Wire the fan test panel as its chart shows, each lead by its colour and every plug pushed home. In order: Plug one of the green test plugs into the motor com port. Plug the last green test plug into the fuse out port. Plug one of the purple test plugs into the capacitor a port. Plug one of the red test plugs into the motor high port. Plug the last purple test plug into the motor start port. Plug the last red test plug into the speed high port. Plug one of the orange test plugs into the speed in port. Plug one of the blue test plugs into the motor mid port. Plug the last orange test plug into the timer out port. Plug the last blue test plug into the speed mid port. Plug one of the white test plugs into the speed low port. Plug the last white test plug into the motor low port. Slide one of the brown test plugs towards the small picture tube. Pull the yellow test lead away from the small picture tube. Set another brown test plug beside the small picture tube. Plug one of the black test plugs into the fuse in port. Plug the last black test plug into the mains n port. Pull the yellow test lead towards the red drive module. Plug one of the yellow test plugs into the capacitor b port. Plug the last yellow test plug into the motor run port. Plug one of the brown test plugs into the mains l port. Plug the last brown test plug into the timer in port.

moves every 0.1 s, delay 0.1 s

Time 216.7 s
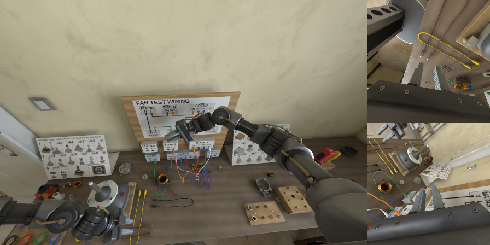C542 R479622356412547491452415522017e590592326 L440691279543590507471507595028e357591272

R544504488509497491500e536485493 L524519490506512494500
R552505485510496489500e542482489 L524521490506512494500
R557507483510495488500e543482486 L520521493505510496500
R558506482510495488500e542482483 L513517496503506497500
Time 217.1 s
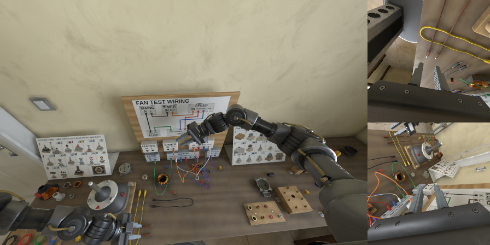C542 R497624351419559494441420509028e603588323 L448699276551586505487501599028e361599273

R558507482510495488500e541482481 L506514498
R558507482510494488500e539481480 L501509499
R559507481510494488500
R558506481509494488500 L500501500
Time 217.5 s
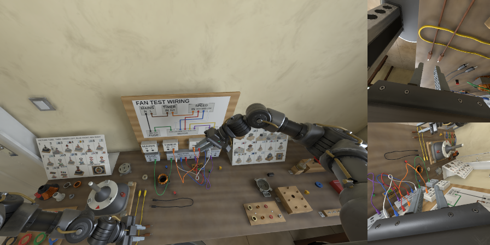C542 R521627344431572498428431493028e620580315 L451704275552585505490500600028e365604274

R558507480509494487500
R557506480508493487500 L500500500
R558506480508493488500
R558505479508493488500
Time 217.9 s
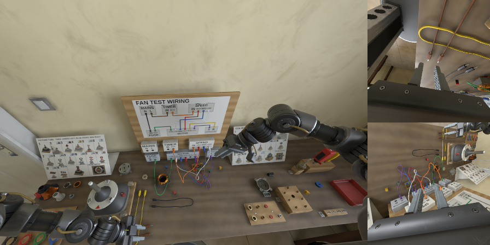C542 R545629335444583503419446479028e634574304 L451704275552585505490500600028e365605274

R558505478508493487500
R557504477507493487500
R557504477507493486500
R556503476506492486500
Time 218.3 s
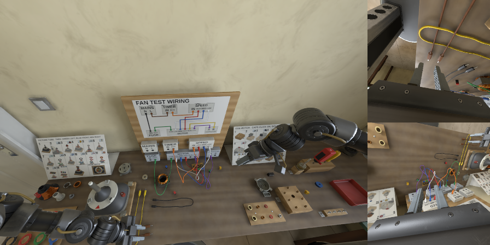C542 R568631326459591508413464466028e646568289 L450704275552585505490500600028e364604274

R557502476506492486500
R556501476506492486500
R552500477506492487500
R545500480505493488500
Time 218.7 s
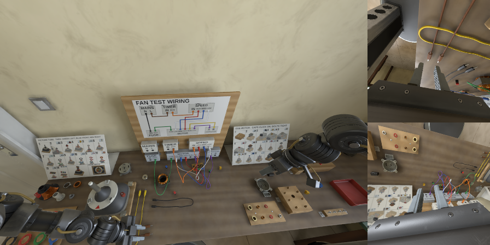C542 R591632316476596513413485453028e654562273 L451704275552585505490500600028e364604274

R536500484503495490500
R525500489502496493500
R516500493501497495500
R509500496
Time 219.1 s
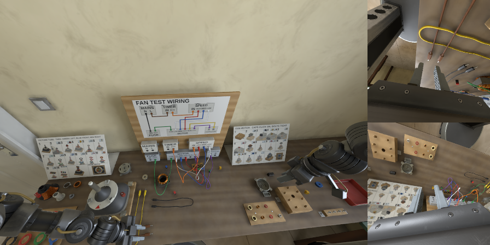C542 R605632310487598516416498446028e658557260 L451704275552585505490500600028e364604274

R504500498
R502500499
hold
hold
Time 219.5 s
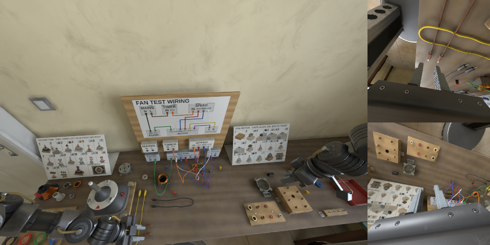C542 R607632309488598516416499446028e658557258 L451704275552585505490500600028e364604274

hold
L503505500500500500496
L506510500
L508517500e513512505
L507521501e515514505
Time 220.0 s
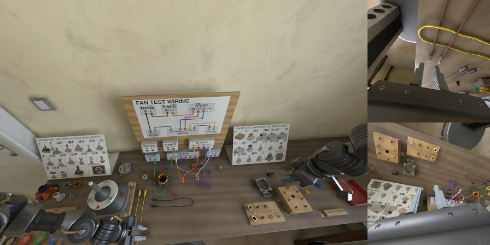C542 R607632309488598516416499446028e658557258 L452706275552585505490500600024e366606274

L505520500
L502516500
L500510500
L500505500
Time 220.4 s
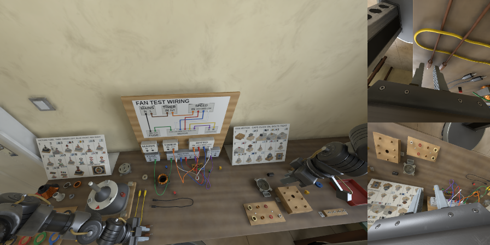C542 R607632309488598516416499446028e658557258 L454714275552585505490500600024e371611275

hold
hold
L500500500500500500476
hold
hold
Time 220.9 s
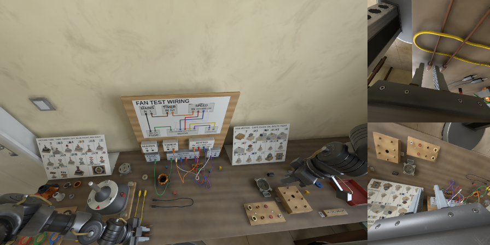C542 R607632309488598516416499446028e658557258 L454715275552585505490500600024e371612275

hold
hold
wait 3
L498496500500499500500
L494492500500497500500
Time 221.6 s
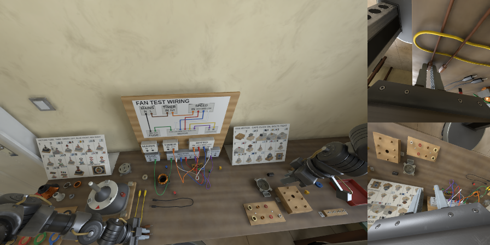C542 R607632309488598516416499446028e658557258 L454715275552585505490500600011e371612275

L486491500500494501500
L479494500500492501500
L476498499500490500500
L476501499500490499500
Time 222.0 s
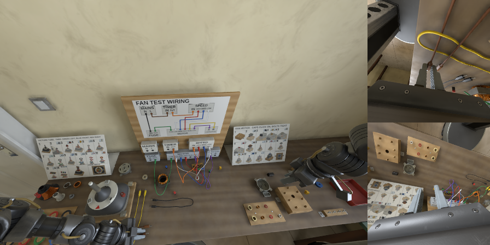C542 R607632309488598516416499446028e658557258 L448712275551586510482500598011e367609271

L481504499500493499500
L487506500501495500500
L494505500e500501499
L498503500
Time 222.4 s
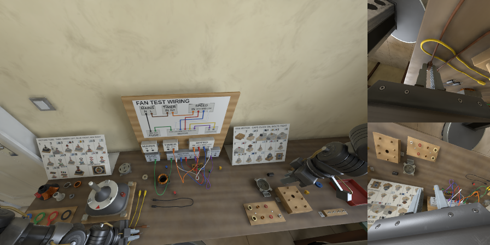C542 R607632309488598516416499446028e658557258 L441714275550585515472500596011e363608266

hold
hold
hold
L500500499499500500513
hold
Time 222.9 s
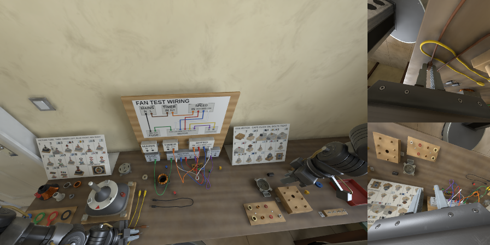C542 R607632309488598516416499446028e658557258 L441714275550585515472499596011e363608266

L500500501500500500500
hold
L501495501500501500500
L504485503500503500500
